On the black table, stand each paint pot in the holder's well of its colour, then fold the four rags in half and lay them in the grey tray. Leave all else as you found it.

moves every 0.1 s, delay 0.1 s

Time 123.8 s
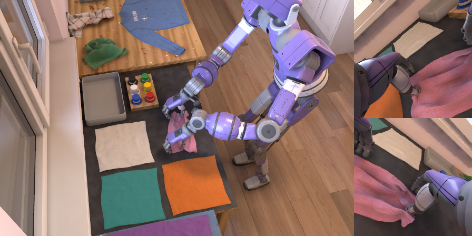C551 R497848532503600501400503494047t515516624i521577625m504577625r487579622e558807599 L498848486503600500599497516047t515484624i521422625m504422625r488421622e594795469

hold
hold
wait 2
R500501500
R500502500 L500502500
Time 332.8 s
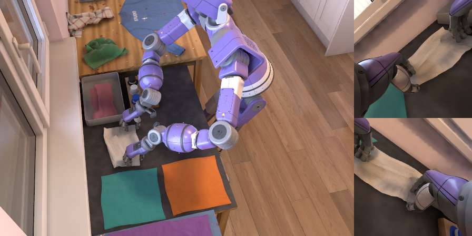C551 R444847513497600499401497483033t515523624i521570626m504571625r488571621e474785593 L452848469496600500599504510032t515477624i521429625m504430625r487429622e544772447

R500503500 L500503500
R500503500 L500503500
hold
R500503500 L500503500
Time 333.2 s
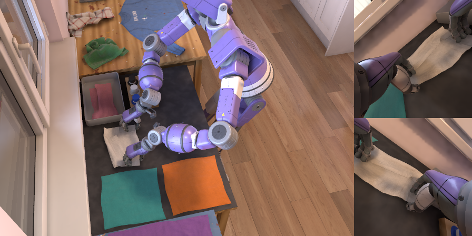C551 R444848513497600499401497483033t515523624i521570626m504571625r488571621e474786593 L452848469496600500599504510033t515477624i521429625m504430625r487429622e544773447

hold
hold
R500502501
L500502499
Rt501500501
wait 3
R499502500500500500500t501499500 Lm499499500
R499502500500500499500 L500503500
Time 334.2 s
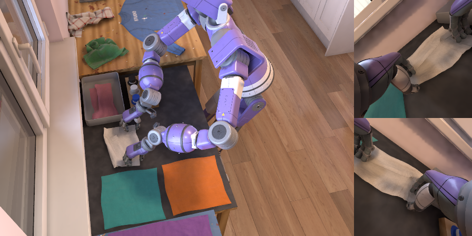C551 R445848513497600499401497483032t515524625i521570626m504571625r488571621e474786593 L452848469496600500599504510032t515477624i521429625m504430625r487429622e544773447

R499503500 L500503500500500499500
R499502500500500499500t501499500 Lm500500501
R499502500500500499500 Lt500500501
L500502499
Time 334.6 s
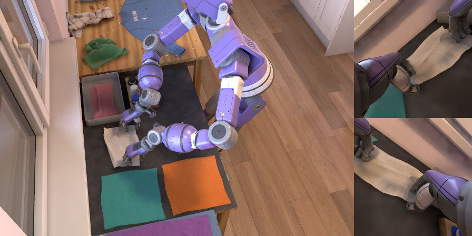C551 R444848513499600499401499483032t515524624i521570626m504571625r488571621e474786593 L452848469497600500599503510033t515477624i521429625m503429625r487429622e543773447

R500502500t500499500m500500501
hold
Lm501499500
hold
Lt500500499
Rt500505500i500494500m500495500r500496500 Lt500492499i500504500m500505500r500506500
R499502500 L499503499500500499500t500493500
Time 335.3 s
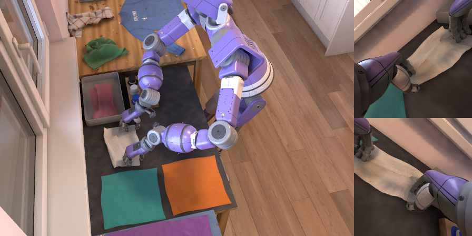C551 R444848513499600499401499483032t515523624i521570626m504570625r488571621e474786593 L452848469497600500599503510033t515477625i521429625m504430625r487429622e543773447

R498502500t500505500i500493500m500495500r500496500 L498503499t500494500i500504500m500505500r500506499
R498503500t500505500i500493500m501500500r500496500 L498502499t500495500i500504500m500505500r500506499
R497502500t500505500i500493500m500501500r500496500 L498503499500500499500t500494499i500504500m500505500r500506500
R497502499t500506500i500492499r500496500 L497503499t500493499i500504500m500505500
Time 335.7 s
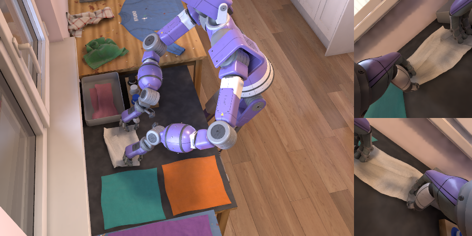C551 R444848513499600499401498483023t515527625i521563626m504567625r488566621e474785593 L451848469497600500599502510022t515472625i521434625m504435625r487437621e542773447

R497503499t500506500i500491499r500496500 L497502500t500495500i500504500m500505500r500505500
R497502499t500506500i500492499r500496500 L497502500t500495500i500504500m500505500r500506500
R496502500t500507499i500493499r500496500 L497503499t500495500i500504500m500505500r500506500
R495502500t501509499i500494499r500495500 L496503499t500494499i500504500m500505500r501506500
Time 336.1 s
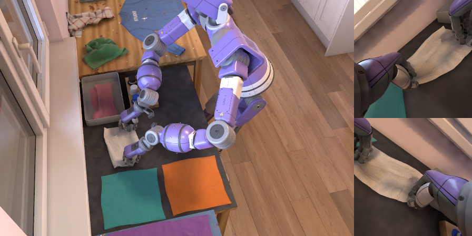C551 R443848513499600499402499483014t514531625i521553626m504568625r488560621e474785592 L450848469498600500599502510011t515467625i521440625m504442625r487445622e541773448

R495502500t501509499i500495499r500495500 L496503499t500492499i500504500m500505500r501506500
Rt500508499i500496499r500495500 Lt500496499i500505500m500505500r500506500
R496502500t500509499r500495500 L498502499i500505500m500505500
Rt500510499r500495500 Li500505500m500504500
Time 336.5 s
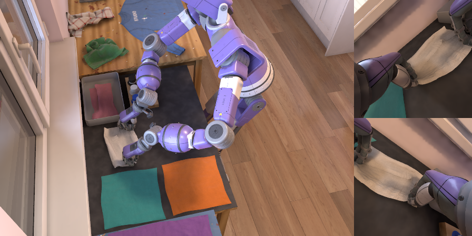C551 R442848513499600499401499483007t515536625i521548625m504568625r488554622e474785592 L449848469498600500599502510003t515464625i521445625m504448625r487452622e540773448

Rr500495500 Li500505499m500505500
Ri500501501m500499500r500499500 L500503499i500505499
R498502501t503522491i499492496m500494498r500503500 Lt501491497m500501499
Rt505537481i497482491m501489496r500503500 Lt503474490i499512495m500505497
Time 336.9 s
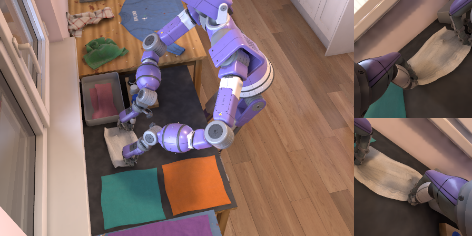C551 R441848513499600499401499483004t514540626i521550625m504568625r488550622e473785592 L448848469498600500599502510000t515464625i521451625m504453625r487454622e540773448

Rt507545472i496474486m501486495r500501500 Lt505461479i498520489m501509494
Rt509539476m500491497 Lt506461477i497523487m501511494
Ri497480488
Li497524487
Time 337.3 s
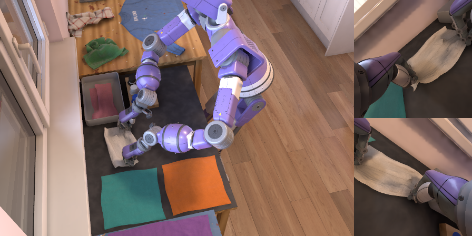C551 R441849513499600499401499483000t511551622i521543623m504564624r487552622e474785592 L448849469498600500599502510000t514453621i522451625m503454624r487454622e540773448

Rm501489496 Lm501511494
hold
Li497525486
R500499500 L500501500
R500498499 L500499500
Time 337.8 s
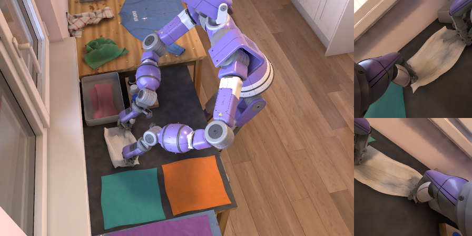C551 R441848513499600499401499483000t511552621i520543623m503564624r487552622e474785592 L448849468498600500599502510000t514453622i521450625m505454624r487454622e540773448

R499496499 L500498500i497525486
R499494499 L499495500
R499493500 L499493500
R500492500 L499491500
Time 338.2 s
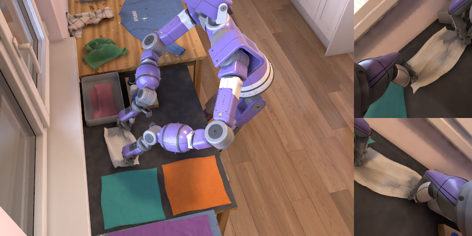C551 R441846513499600499401499483000t511552621i520543623m503564624r487552622e473784592 L448847469498600500599502510000t514453622i521450625m505454624r487454622e540773448

R500492500 L499492500
R499492500 L499492499
R499494500 L499494499t506469481i497522488m500507495r500496500
R499495500 L499495500t504477486i498517491m499505496
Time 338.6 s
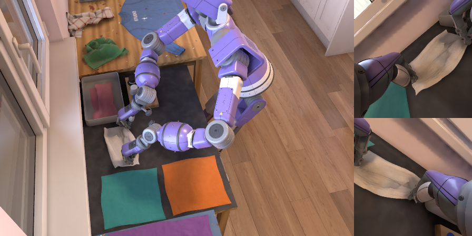C551 R440843513499600499401499483000t511552621i520543623m503564624r487552622e472783592 L448844468498600500599502510000t514453622i521450625m505454624r487453622e540772447

Lt502484491i499512494m499502498
R500499500 L500498500t501493496i500507497m499500500
Lt501503500i500502500m500497502
Lt500507501i498498501
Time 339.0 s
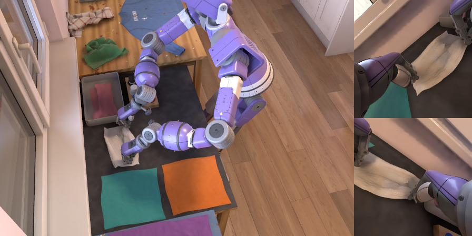C551 R440842513499600499401499483000t511552621i520543623m503564624r487552622e472783593 L448843468498600500599502510000t514453621i524450625m503452624r487450622e540771447

hold
Lt500504501
Lt498525502i501489503m501503497r501503497
Lt497538502i501490503m501503496
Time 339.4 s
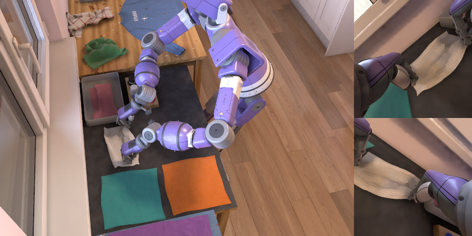C551 R440842513499600499401499483000t511552621i520543623m503564624r487552622e472783593 L448843468498600500599502510000t512459622i522452625m503450626r487450622e540771447

Lt496535502i500490503m501503496r501503496
Lt497522500i500494501m501503496r501503496
Lt498514499m501503495r501503496
Lt499508499i500496501m501503495r500503496
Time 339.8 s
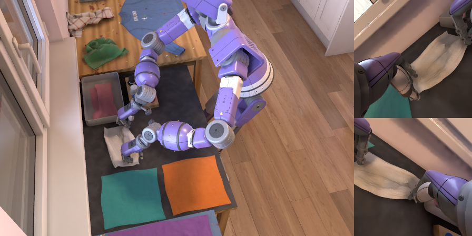C551 R440842513499600499401499483000t511552621i520543623m503564624r488552622e472783593 L448843468498600500599502510035t508499624i522442628m504455620r489455616e540771447

Lt500504500m501503495r500503496
Li500498500m500503494r500502496
Li499501499m500503494
Li499503499m500503494
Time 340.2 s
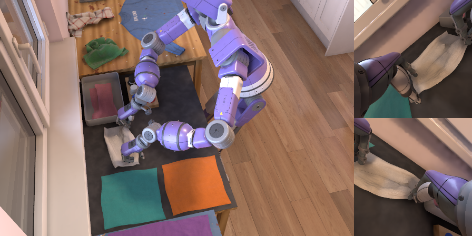C551 R440842513499600499401499483000t511552621i520543623m503564624r487552622e472783593 L448843468498600500599502510040t508505624i522439628m505459612r489458611e540771447

Li499507497
Li499508497
Li500506497
R500499500 Li500506497
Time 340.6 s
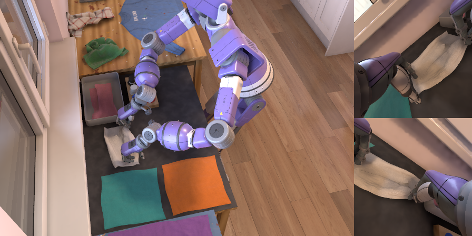C551 R440842513499600499401499483000t511552621i520543623m503564624r487552622e472783593 L448843468498600500599502510035t508505624i521447625m505462607r489458610e540771447

L499501500i500505497
R500497501 L499501501500499499500i499505496
R501495501 L498501501500498499500i499504496
R501493502 L497501502i500504496
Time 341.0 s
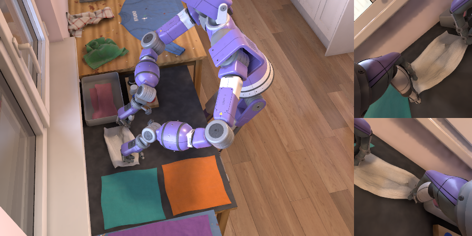C551 R440841513499600499401499483000t511552621i520543623m503564624r487552622e472783593 L447843469499600500599501511031t508504624i520455619m505462607r489458610e540771447

R501492502 L496501502500498500500i500505496
R502491503 L496501502500497499500i500505495
R502490503 L496501501500497499500i499504495
R502490502 L497502502500498499500i499503496
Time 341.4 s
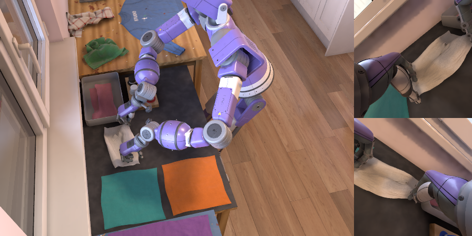C551 R441838514499600499401499483000t511552621i520543623m503564624r487552622e471782594 L446844469500600500599500515028t508504624i520461613m505462607r489458610e538773448

R501492502 L497501502500498500500i499502496
R501495501501500499500 L498501501500498500500
R501497501 Li500501499
R501498500 L499501500
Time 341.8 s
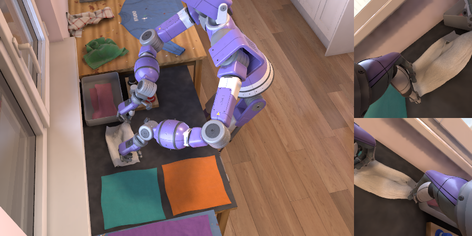C551 R442835514500600500401500483000t511552621i520543623m503564624r487552622e470781595 L445844470500600500599500517027t508504624i519463609m505462607r489458610e537773449

Re498496501
hold
R499500501
hold
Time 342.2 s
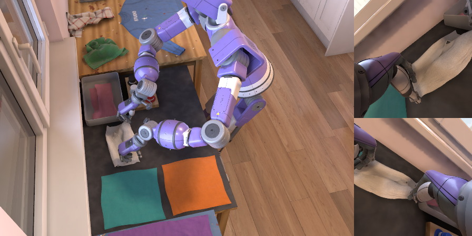C551 R442835515500600500401500483000t511552621i520543623m503564624r487552622e469780595 L445844470500600500599500517027t508504624i519463610m505462607r489458610e537774449

R500500500
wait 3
Lt502489500i501495505m500491508r499490507
hold
Lt502491500i500495505m500492508r499491506
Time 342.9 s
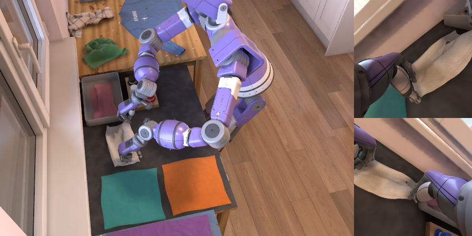C551 R442835515500600500401500483000t511552621i520543623m503564624r487552622e469780595 L445844470500600500599500517026t509502624i520462611m505460610r489456612e537774449

Li500496504m499496506r500495504
Li500497504m499497505r500496504
Li500497504m499497505r500497503
Li500496504m500496505
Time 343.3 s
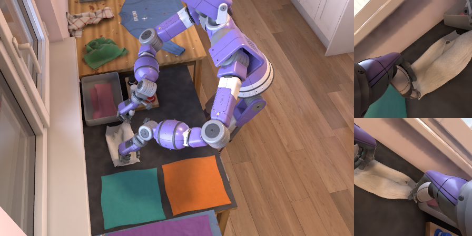C551 R442835515500600500401500483000t511552621i520543623m503564624r487552622e470780595 L445844470500600500599500517025t510493624i520456618m504451620r488445620e537774449

Li501495504m500496504
Li501494504
Li501494503
Li500496502
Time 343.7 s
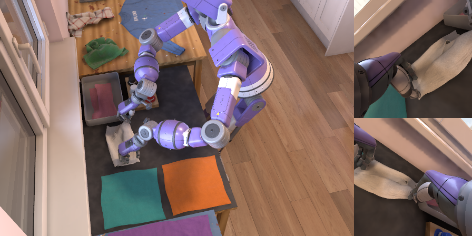C551 R442835515500600500401500483000t511552621i520543623m503564624r487552622e470780595 L445844470500600500599500517030t511493624i521450623m504446625r488444621e537774449

hold
hold
L500500501
L500501502
L501502504500501499500
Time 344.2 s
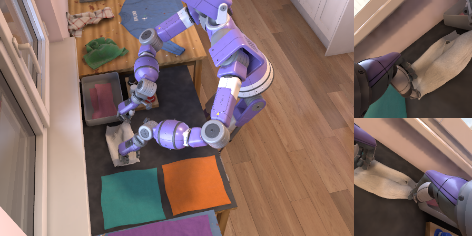C551 R442835515500600500401500483000t511552621i520543623m503564624r487552622e470780595 L445844470500600500599500517032t511493624i521446625m504446625r488444621e537774449

L501502506
L500503507500501499500
L500504508500501499500
L501505509500502499500
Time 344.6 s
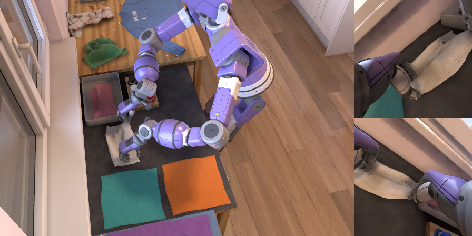C551 R442835515500600500401500483000t511552621i520543623m503564624r487552622e470780595 L445846473502600500599498516032t511493624i521446625m504446625r488444621e536775450

L501505508
L501506505
L500506503
L500505501
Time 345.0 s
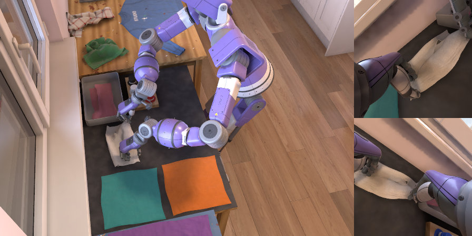C551 R442835515500600500401500483000t511552621i520543623m503564624r487552622e470780595 L446848475502600500599498514032t511493624i521446625m504446625r488444621e535776451

hold
hold
hold
hold
L500502500
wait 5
L501503500
hold
L501502500
hold
hold
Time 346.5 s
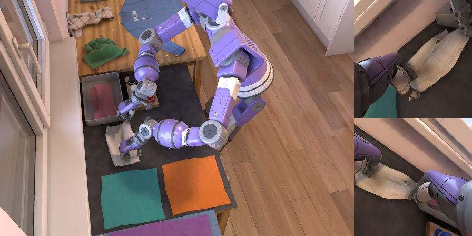C551 R442835515500600500401500483000t511552621i520543623m503564624r487552622e470780595 L445848475502600500599498514032t511493624i521446625m504446625r488444621e535777451

hold
L500503500500501500500
L501503500500501501500
L501502500500500502500
L501502500500500502500
L501503500
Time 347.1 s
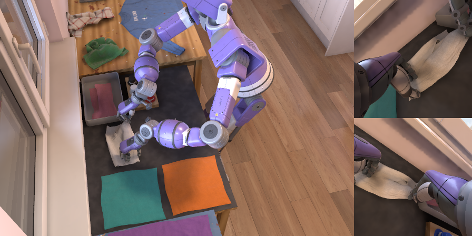C551 R442835515500600500401500483000t511552621i520543623m503564624r487552622e470780595 L445848475499600500599501514032t511493624i521447625m504446625r488444621e536777451

L501503500499500501500
hold
L501503500500500500500
hold
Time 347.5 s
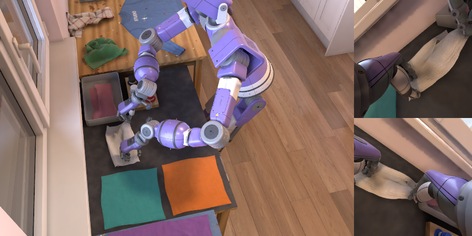C551 R442835515500600500401500483000t511552621i520543623m503564624r487552622e469780595 L445848475498600500599502514031t511493624i521447625m504446625r488444621e537777451

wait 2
L501502500500500500500
L501503500499500501500
L501503500499500502500
hold
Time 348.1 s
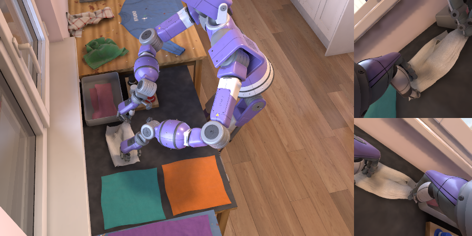C551 R442835515500600500401500483000t511552621i520543623m503564624r487552622e470780595 L445849475497600499599503514031t511493624i521447625m504446625r488444621e537777451

L501503500500500501500
Lt501502499
Lt501505500
Lt502504500
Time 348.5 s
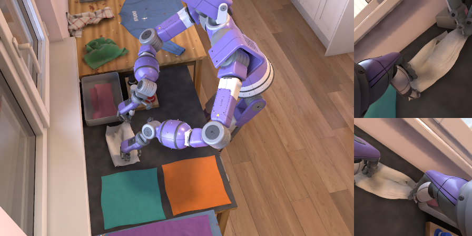C551 R442835515500600500401500483000t511552621i520543623m503564624r487552622e470780595 L445848475495600499599505514032t511493624i521447625m504446625r488444621e538777451

Lt502502500
L501503500t503501500
Lt503499501
L501503500500500499500t504496501
Lt504494501
L500503500500500499500t504494501
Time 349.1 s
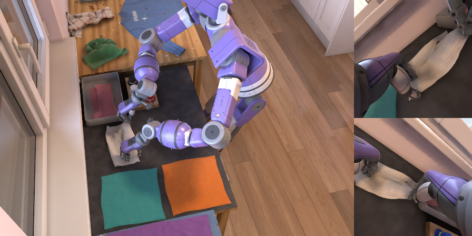C551 R442835515500600500401500483000t511552621i520543623m503564624r487552622e470780595 L445848475496600499599504514032t512493624i521446625m504446625r488444621e537777451

hold
Lt504496501
Lt503499501
Lt503502500
Lt502507499
Lt501496499
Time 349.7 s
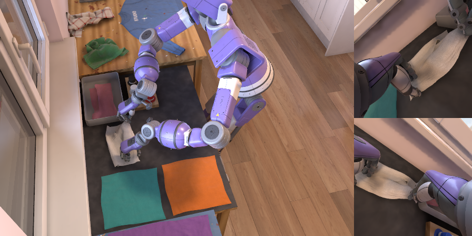C551 R442835515500600500401500483000t511552621i520543623m503564624r487552622e470780595 L445848475497600499599503513030t513491626i521446625m504446625r488444621e537777451

Lt503477499
L501503501t504466496
Lt504466494
Lt505468491
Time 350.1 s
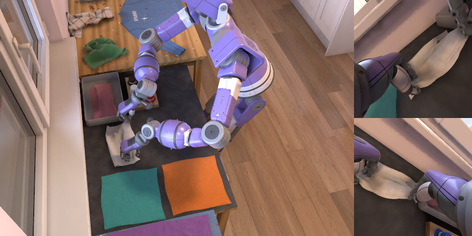C551 R442835515500600500401500483000t511552621i520543623m503564624r487552622e470780595 L446848475497600499599503514016t515477625i521446625m504446625r488444621e537777451

Lt499498500
Lt497509502
Lt496512503
Lt497511502
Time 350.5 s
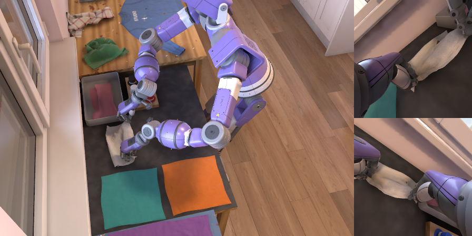C551 R442835515500600500401500483000t511552621i520543623m503564624r487552622e469780595 L445848475496600499599504514005t516465623i521445626m504446625r488444621e537777451

hold
hold
Lt500504500
Lt500505500
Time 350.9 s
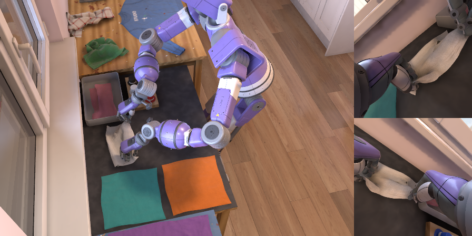C551 R442835515500600500401500483000t511552621i520543623m503564624r487552622e469780595 L445848475496600499599504514012t514473624i521446625m504446625r488444621e537777451

Lt501507500
Lt501506501
Lt502502501
Lt501495500i500502500m500502500r500502500
Lt501490500i500505500m500504501r500505500
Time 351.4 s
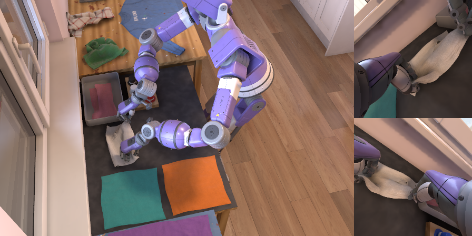C551 R442835515500600500401500483000t511552621i520543623m503564624r487552622e470780595 L445848475496600499599504514017t514478625i521446625m504446625r488444621e537777451

Lm500504500
Lt500491500i500507499m500505500r500505500
Lt500493500m500505500r500505500
Lt500493499
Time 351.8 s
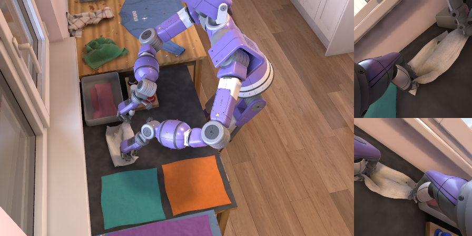C551 R442835515500600500401500483000t511552621i520543623m503564624r487552622e470780595 L445848475496600499599504514002t515469625i521452625m504451625r488450622e537777451

Lt500491499i500501500
Lt500491499
Lt501488497i499503499m500503499
Lt503471489i498513494m501508496
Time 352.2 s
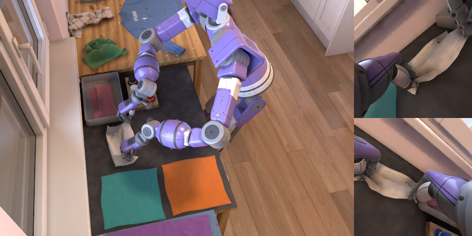C551 R442835515500600500401500483000t511552621i520543623m503564624r487552622e470780595 L445848475497600499599503514000t515467626i521451625m504452626r488453622e537777451

Lt505457477i497522488m502512492
Lt507453473i498525486m502514491
Lm502513492
hold
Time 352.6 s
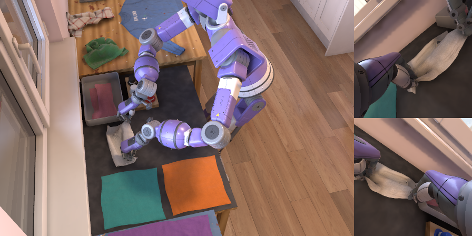C551 R442835515500600500401500483000t511552621i520543623m503564624r487552622e470780595 L446848475497600499599503514000t515465625i521452625m503454625r488453622e537777451

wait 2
L500502500
L500501500
L500498500500499499500
L501494499
R500499500 L501490499500499499500
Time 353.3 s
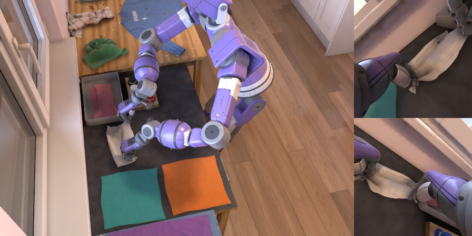C551 R442835515500600500401500483000t511552621i520543623m503564624r487552622e469780595 L446848475498600499599502514000t516464625i521452625m504455624r488453622e537777450

L502488499500499499500
R499499500500499500500 L503488499500499499500
L503488498500499499500
L504487498501499499500
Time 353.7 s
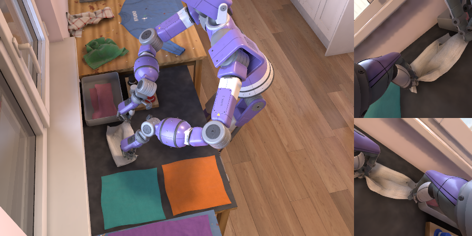C551 R441834515500600500402500482000t511552621i520543623m503564624r487552622e469779595 L447843475499600499599501516000t516464625i521452625m504455624r488453622e538774449

R500500500 L504487498501498499500
R499499500 L505488498
L505489499500499499500
L504490498500499499500
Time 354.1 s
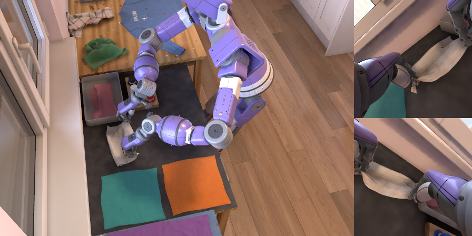C551 R441834515500600500402500482000t511552621i520543623m503564624r487552622e469779595 L449838474500600500598500517000t516464625i521452625m504455624r488453622e540772447

L503492498
L502494499
L501497500
hold
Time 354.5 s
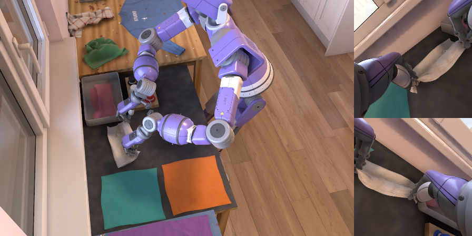C551 R441834515500600500402500482000t511552621i520543623m503564624r487552622e469779595 L450835473500600500598500518000t516464625i521451625m504455624r488453622e541770447

hold
L500500500
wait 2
R499498500500499500500 L500498500
R499496500 L499496499
R498493500 L498493499
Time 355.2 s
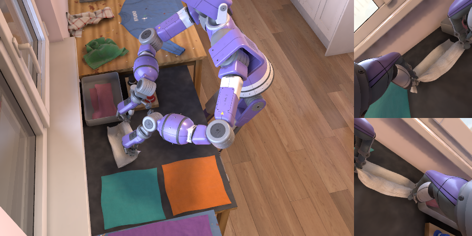C551 R441834515500600500402500482000t511552621i520543623m503564624r487552622e469779595 L450835474501600500598499518000t516464625i521451625m504455624r488453622e541770446

R497490499 L497490498500499500500
R495485499 L496485498
R494480499 L494481497
R493476500 L493477497
